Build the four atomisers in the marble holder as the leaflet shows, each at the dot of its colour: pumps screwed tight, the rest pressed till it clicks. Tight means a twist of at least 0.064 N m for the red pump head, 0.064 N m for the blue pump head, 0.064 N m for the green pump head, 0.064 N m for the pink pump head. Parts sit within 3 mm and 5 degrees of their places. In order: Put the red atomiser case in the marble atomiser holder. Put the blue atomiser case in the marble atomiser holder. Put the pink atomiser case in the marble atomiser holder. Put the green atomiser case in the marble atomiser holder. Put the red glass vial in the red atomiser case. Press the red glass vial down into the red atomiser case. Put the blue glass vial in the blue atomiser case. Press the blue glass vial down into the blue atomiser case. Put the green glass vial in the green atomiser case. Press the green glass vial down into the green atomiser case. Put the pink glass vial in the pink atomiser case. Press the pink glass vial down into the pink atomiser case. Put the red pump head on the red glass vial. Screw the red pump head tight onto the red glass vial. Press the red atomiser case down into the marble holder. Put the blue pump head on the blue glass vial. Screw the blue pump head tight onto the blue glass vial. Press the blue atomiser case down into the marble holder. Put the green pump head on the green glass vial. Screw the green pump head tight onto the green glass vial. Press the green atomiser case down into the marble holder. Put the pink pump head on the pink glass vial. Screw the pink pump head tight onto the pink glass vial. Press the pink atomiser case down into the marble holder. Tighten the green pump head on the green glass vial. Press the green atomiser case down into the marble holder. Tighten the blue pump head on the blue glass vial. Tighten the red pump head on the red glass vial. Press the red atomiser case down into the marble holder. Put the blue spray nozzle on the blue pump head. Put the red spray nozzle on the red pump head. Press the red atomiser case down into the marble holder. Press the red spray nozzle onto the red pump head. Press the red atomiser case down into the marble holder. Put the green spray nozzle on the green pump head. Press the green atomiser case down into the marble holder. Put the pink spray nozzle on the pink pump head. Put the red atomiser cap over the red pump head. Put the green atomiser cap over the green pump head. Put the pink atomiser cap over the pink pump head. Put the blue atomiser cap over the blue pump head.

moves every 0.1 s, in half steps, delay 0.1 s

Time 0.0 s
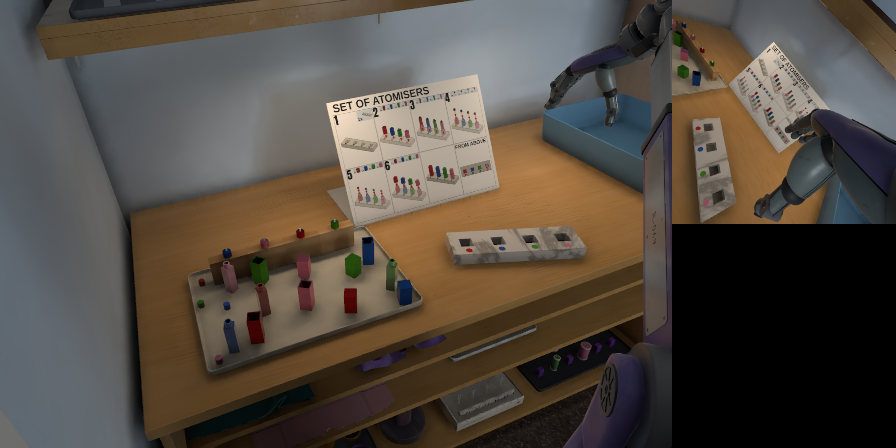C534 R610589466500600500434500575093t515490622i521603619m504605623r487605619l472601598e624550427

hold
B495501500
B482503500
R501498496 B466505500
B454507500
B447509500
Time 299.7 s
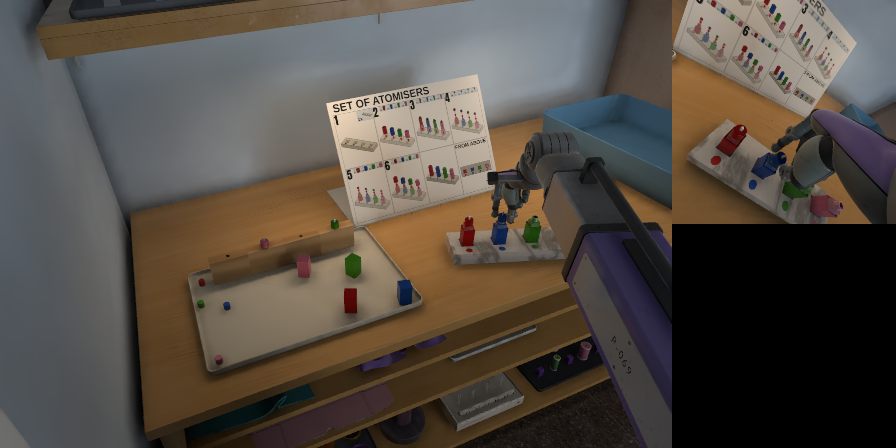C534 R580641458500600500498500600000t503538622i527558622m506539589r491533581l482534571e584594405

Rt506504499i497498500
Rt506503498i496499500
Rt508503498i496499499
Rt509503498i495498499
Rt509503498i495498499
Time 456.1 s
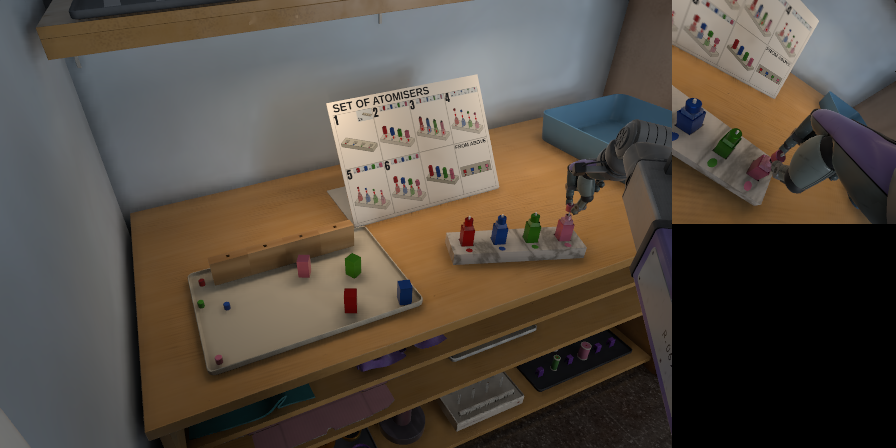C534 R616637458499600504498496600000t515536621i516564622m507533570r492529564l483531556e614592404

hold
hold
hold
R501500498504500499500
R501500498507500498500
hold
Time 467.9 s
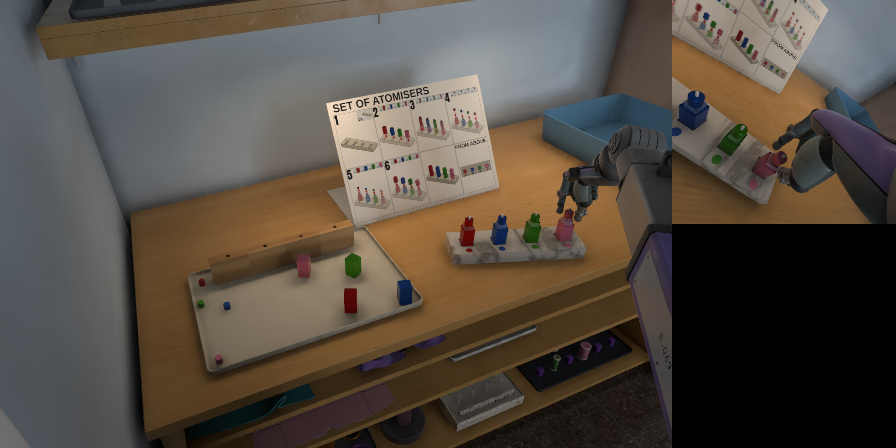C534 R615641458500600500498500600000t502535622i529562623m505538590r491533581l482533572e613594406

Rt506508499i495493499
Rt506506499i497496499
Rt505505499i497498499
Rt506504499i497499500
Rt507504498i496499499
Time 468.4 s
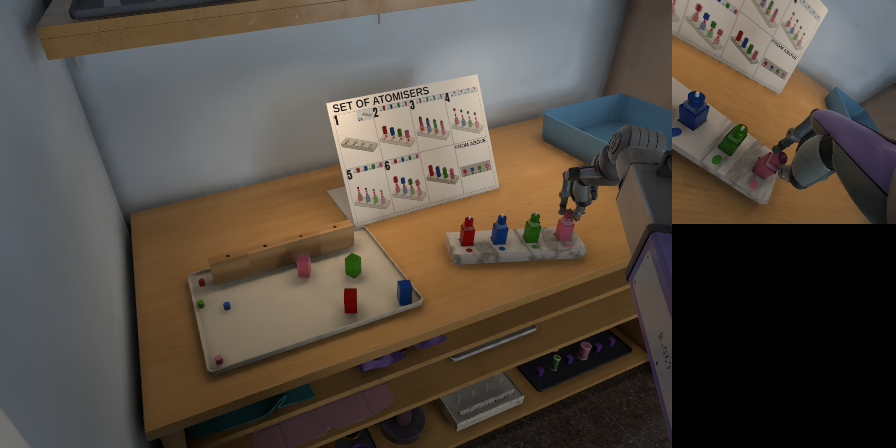C534 R615641458500600500498500600000t504538622i526557622m505539590r491533581l482533572e613594406

Rt508504498i495499499
Rt509504498i495498499
Rt509504498i495497499
Rt508505498i496496499
hold
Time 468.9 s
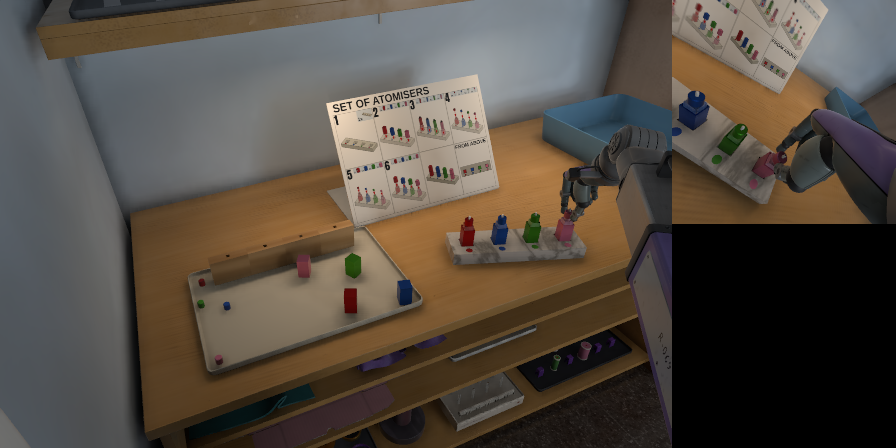C534 R615641458500600500498500600000t512535622i519563622m505538590r491533581l482533572e613594406

Rt503499500i498501500
Rt502496500i499504500
Rt500495500i499505500
Rt496497500i504503500
Rt490501500i509500500
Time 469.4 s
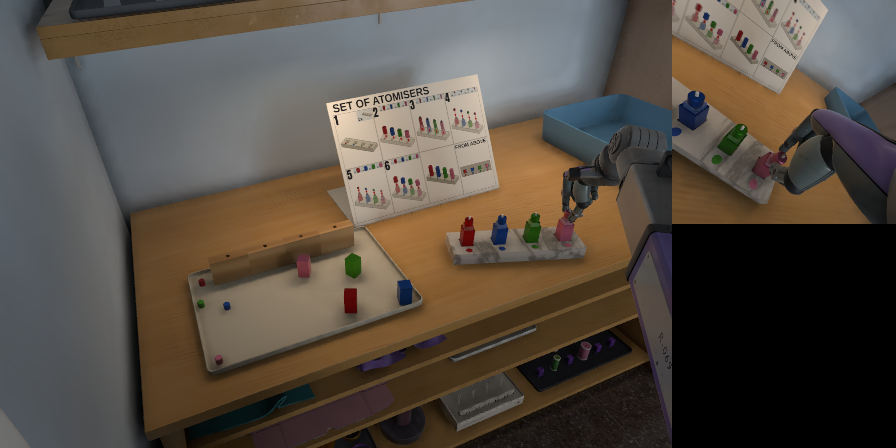C534 R615641458499600500498500600006t516532622i515566622m505538590r491533581l482533572e613594406

Rt487505500i513495500
Rt488507500i511494500
Rt495507499i505493499
Rt501508499i498493499
Rt506508499i495493499
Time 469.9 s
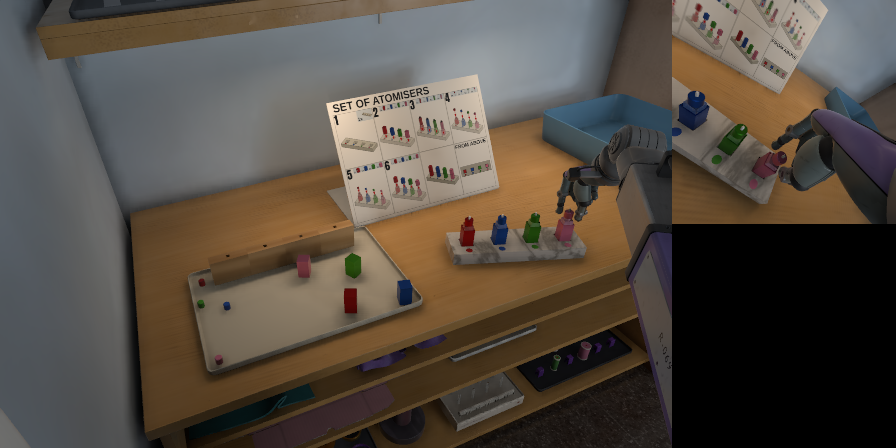C534 R615641458500600500498500600000t501536622i530562622m505538590r491533581l482533572e613594406

Rt506506499
Ri497497499
Rt505504499i497498500
Rt507504499i497499500
Rt508503498i496499499
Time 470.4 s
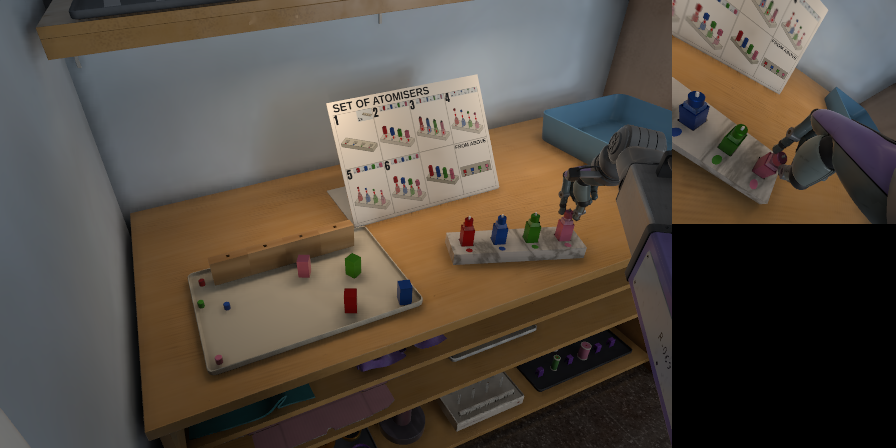C534 R615641458499600500498500600000t504537622i525558622m505539590r491533581l482533572e613594406

Rt509503498i495498499
Rt509504498i495498499
Rt508505498i495497499
Rt507506498
Rt504500500i497501500
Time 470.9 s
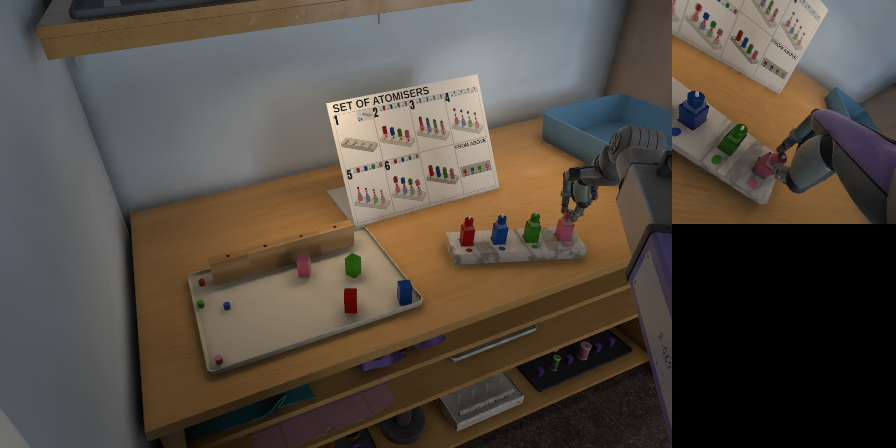C534 R615641458499600500498500600000t512535622i519562622m505538590r491533581l482533572e613594406

Rt503497500i499504500
Rt502496500i499505500
Rt498497500i502504500
Rt492499500i507501500
Rt487503500i512497500
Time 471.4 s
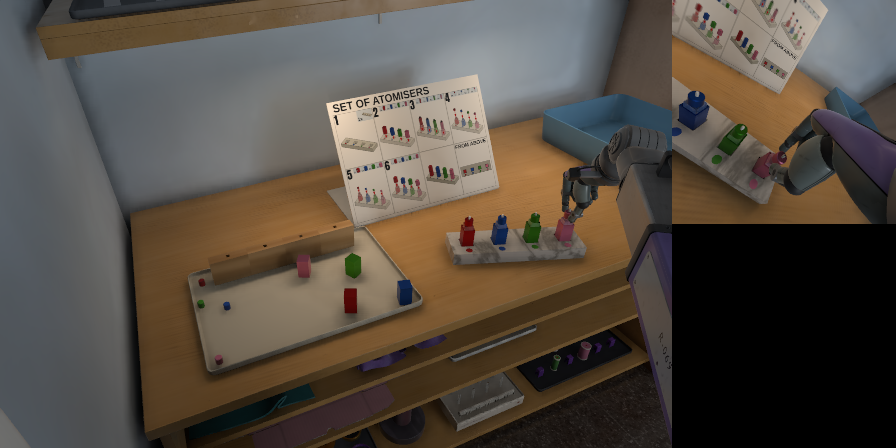C534 R615641458499600500498500600007t516531622i516567622m505538590r491533581l482533572e613594406

Rt487506500i512494500
Rt493507499i507493499
Rt499508499i500493499
Rt504508499i496493499
Rt505508499i495494499
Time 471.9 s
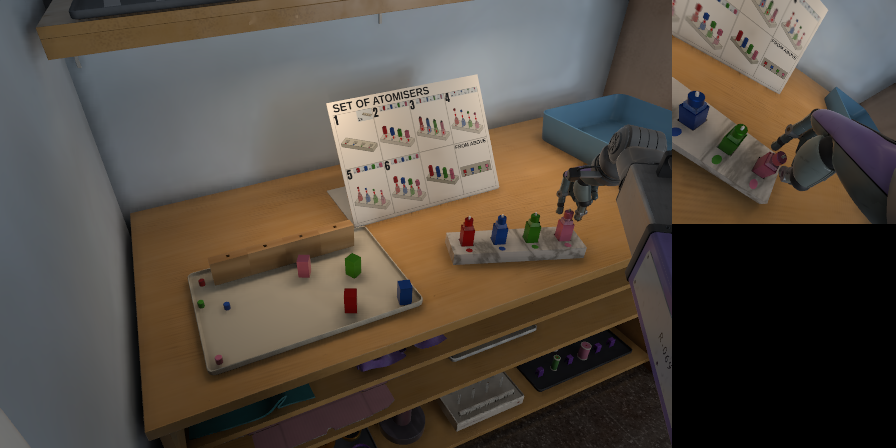C534 R615641458500600500498500600000t502537622i529560622m505538590r491533581l482533572e613594406

Rt506505499i497497499
hold
Rt506504499i497499500
Rt507504498i496499499
Rt509503498i495499499
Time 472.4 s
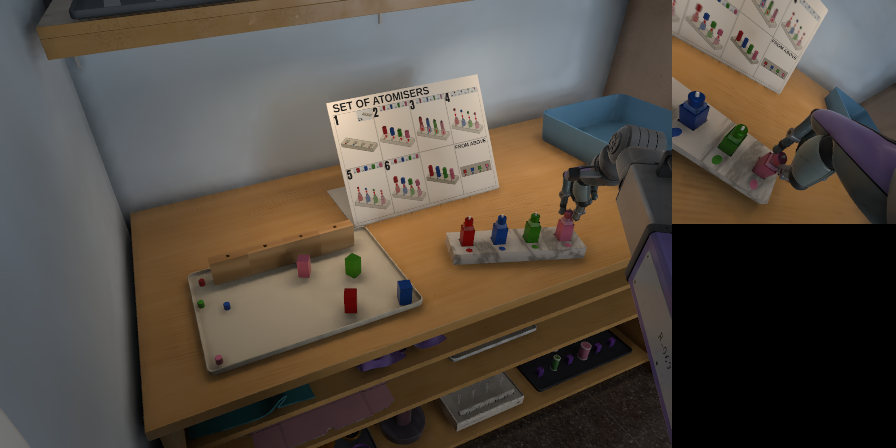C534 R615641458499600500498500600000t505537622i524559622m505539590r491533581l482533572e613594406

Rt509504498i495498499
Rt509504498i495497499
Rt507505498i496496499
Rt506506498
Rt502498500i498502500
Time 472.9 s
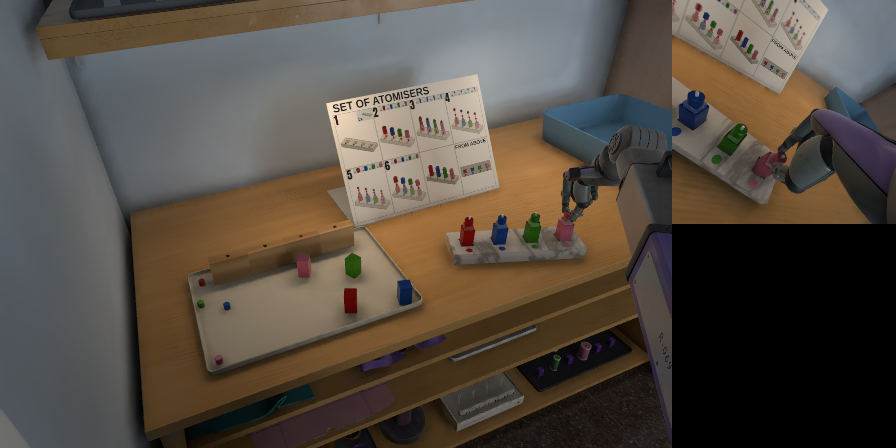C534 R615641458500600500498500600001t514535622i517563622m505538590r491533581l482533572e613594406

Rt502495500i499505500
Rt500496500
Rt495498500i505503500
Rt489502500i510499500
Rt486506500i513495500
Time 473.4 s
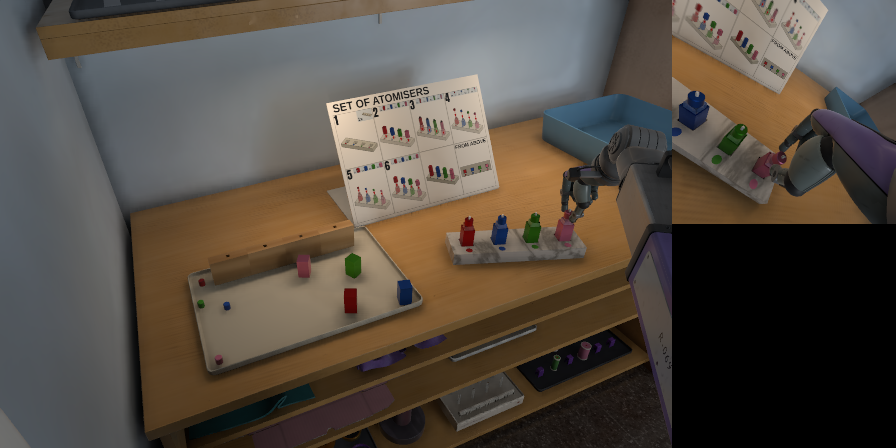C534 R615641458499600500498500600007t515531622i517567622m505538590r491533581l482533572e613594406

Rt490507500i509493500
Rt496507499i503493499
Rt503507499i498493499
Rt506508499i496493499
Rt506506499
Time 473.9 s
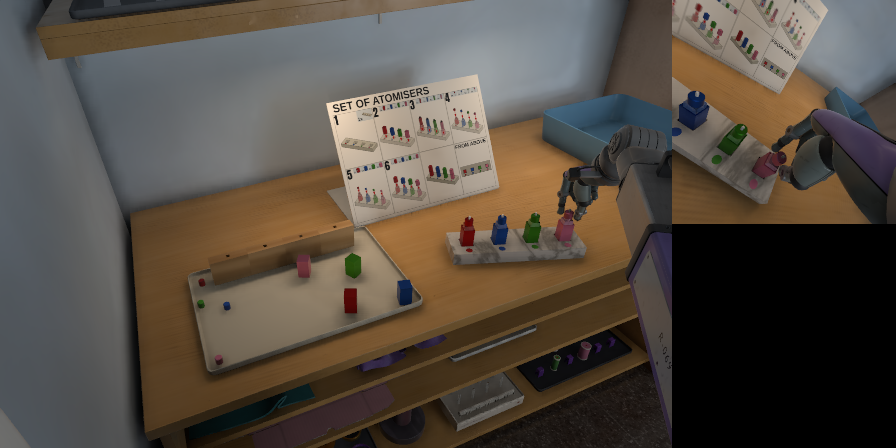C534 R615641458499600500498500600000t503538622i528558622m505539590r491533581l482533572e613594406

Rt505505499i497497499
Rt506504499i497498500
Rt507504498i496499499
Rt508503498i495499499
Rt508504498i494498499
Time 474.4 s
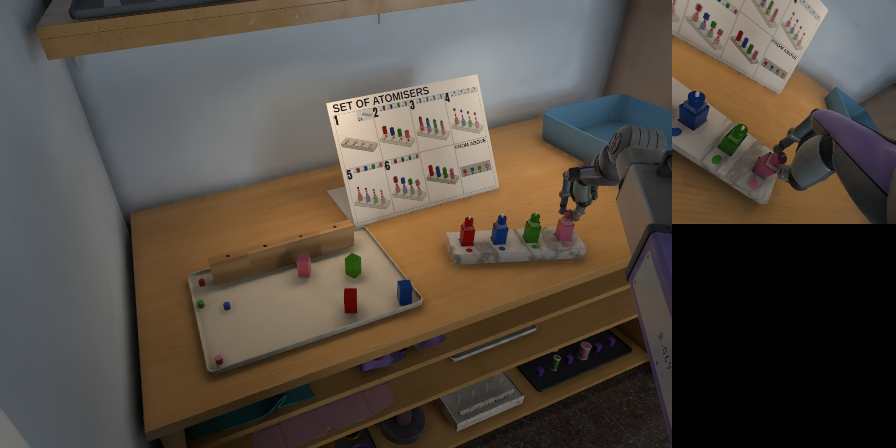C534 R615641458499600500498500600000t507537622i524560622m505539590r491533581l482533572e613594406

Rt509504498i495497499
Ri496496499
Rt507506498
Rt503499500i498501500
Rt502497500i498504500
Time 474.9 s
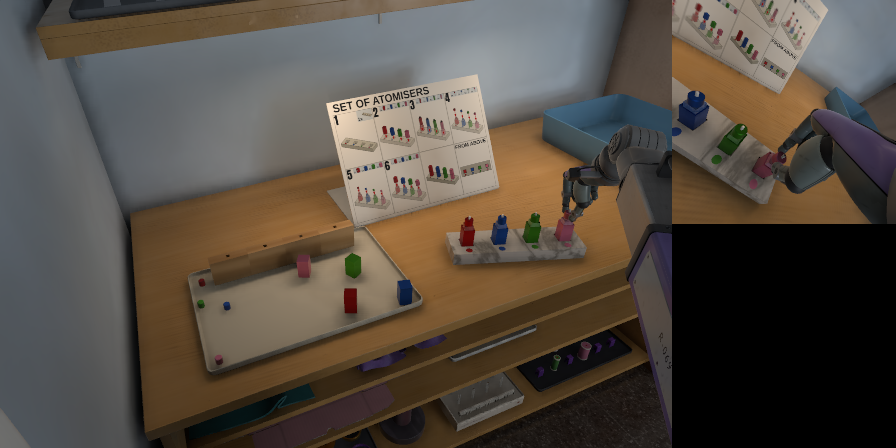C534 R615641458499600500498500600001t514534622i517563622m505538590r491533581l482533572e613594406

Rt501496500i498505500
Rt497497500i502504500
R500500500t491500500i508500500
Rt487504500i513496500
Rt488507500i512494500
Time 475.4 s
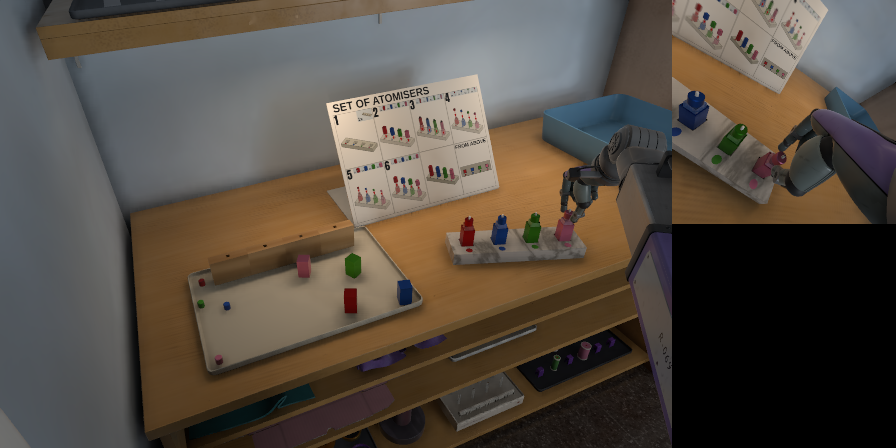C534 R615641458499600500498500600007t510531622i520567623m505538590r491533581l482533572e613594406

Rt494507499i506493499
Rt501507499i500493499
Rt505508499i496493498
Rt506506500
Ri497497499
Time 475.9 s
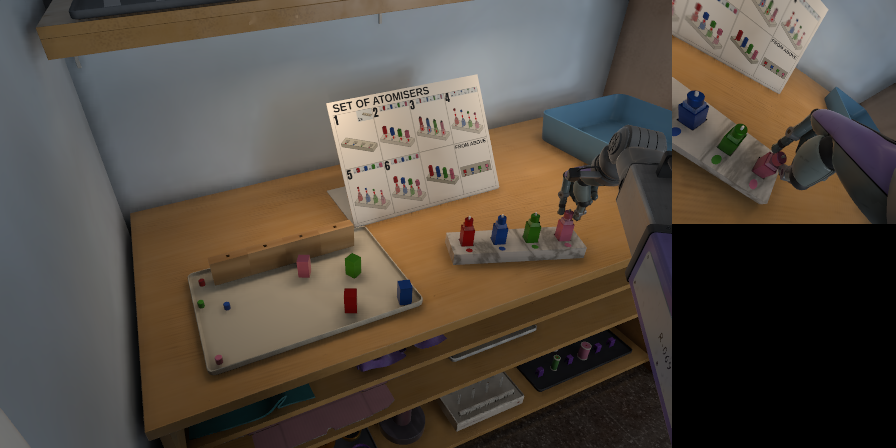C534 R615641458499600500498500600000t504538622i527557622m505539590r491533581l482533572e613594406

Rt506505499i497498500
Rt506504499i496499500
R501498498t508504498i496499499
Rt509504498i495498499
Rt509504498i495498499
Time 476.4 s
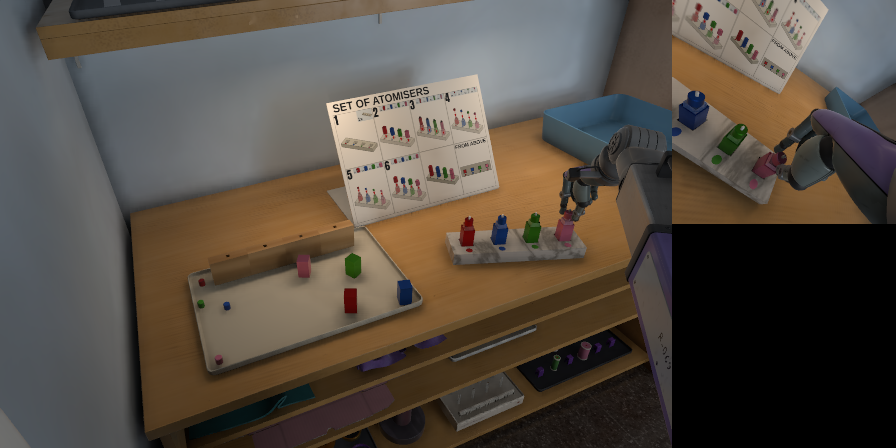C534 R615641458500600500498500600000t507536622i523560622m505539590r491533581l482533572e613594406

Rt508505498i495496499
Rt507505498i496495499
Rt504500499i497500500
Rt502498499i498503500
Rt501496499i499505500
